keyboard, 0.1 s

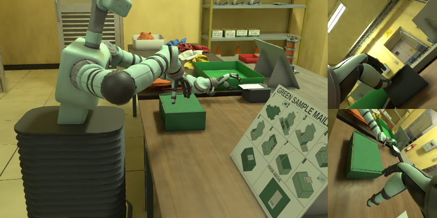R 63 392 1165, 0 100 0, 59 0 81, 77, tips 12 -6 104, 18 85 105, 4 84 105. L 392 475 1642, 88 47 11, -47 88 -6, 26, tips 13 -20 104, 18 -58 105, 3 -59 105. Base. Camera 564, 0 35 94, 100 0 0

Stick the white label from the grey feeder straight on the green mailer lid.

R> x1 L> d7 f2 w1 x6 thumb 0 -2 -1 index 0 2 -1 middle 0 0 -1
